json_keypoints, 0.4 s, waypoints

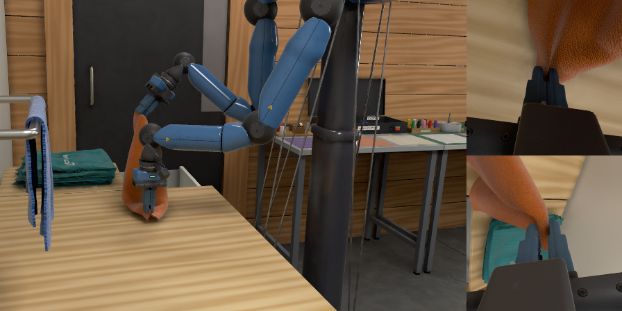R 467 -288 1095, 67 8 -74, 64 45 63, 13. L 493 -7 845, 3 -1 -100, -99 -11 -3, 5. Base. Camera 765 1517 1384, -32 -92 -23, -95 32 4
{"right": {"points": [387.1, -297.6, 1183.5, 456.6, -295.2, 1084.3, 477.9, -280.3, 1105.2]}, "left": {"points": [489.0, -6.4, 964.8, 480.8, -8.7, 844.5, 505.2, -5.9, 845.3]}, "base": [0.0, 0.0, 0.000]}

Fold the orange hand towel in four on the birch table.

{"right": {"points": [401.0, -293.9, 1181.2, 470.5, -286.9, 1082.7, 488.3, -276.0, 1099.7]}, "left": {"points": [490.6, 28.5, 1018.4, 491.8, 26.4, 898.0, 511.4, 29.9, 899.8]}, "base": [0.0, -0.2, 0.000]}
